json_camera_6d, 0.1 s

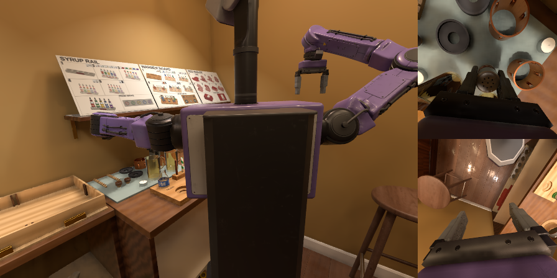R 437 -207 802, 4 97 23, -100 2 8, 94. L -318 124 1082, -15 95 29, 30 -23 93, 42. Base. Camera 428, -4 -97 -23
{"right": {"position": [0.437, -0.207, 0.802], "rotation": [-0.073, 0.233, -0.970, -0.996, 0.025, 0.081], "gripper": 0.094}, "left": {"position": [-0.318, 0.124, 1.082], "rotation": [-0.942, -0.228, 0.246, 0.298, -0.233, 0.926], "gripper": 0.042}, "base": [0.000, 0.000, 0.000]}

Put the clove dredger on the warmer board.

{"right": {"position": [0.437, -0.207, 0.801], "rotation": [-0.073, 0.234, -0.969, -0.996, 0.024, 0.080], "gripper": 0.094}, "left": {"position": [-0.306, 0.075, 1.054], "rotation": [-0.949, -0.222, 0.222, 0.273, -0.234, 0.933], "gripper": 0.029}, "base": [0.000, 0.000, 0.000]}
